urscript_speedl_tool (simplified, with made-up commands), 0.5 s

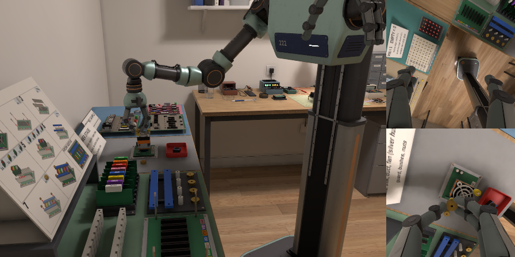R -222 410 1182, 0 100 -1, 85 0 53, 13, tips 0 -16 145, 12 15 147, -12 15 146. L 272 31 625, 0 100 0, -48 0 88, 126, tips 0 75 145, 12 -74 147, -12 -74 147. Base. Camera 526, 0 33 94, 100 0 0

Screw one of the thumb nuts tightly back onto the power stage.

right: speedl(in_tool([-0.005, 0.001, 0.001, 0.00, 0.01, -1.41]), a=5)
right: rq_move(202)
right: set_thumb([0.000, -0.012, 0.000])
right: set_index([0.000, 0.013, 0.001])
right: set_middle([0.000, 0.013, 0.000])
left: speedl(in_tool([0.000, 0.000, 0.000, 0.00, 0.00, 0.00]), a=5)
left: rq_move(0)
left: set_thumb([0.000, 0.000, 0.000])
left: set_index([0.000, 0.000, 0.000])
left: set_middle([0.000, 0.000, 0.000])
set_base([0.000, 0.000, 0.000])
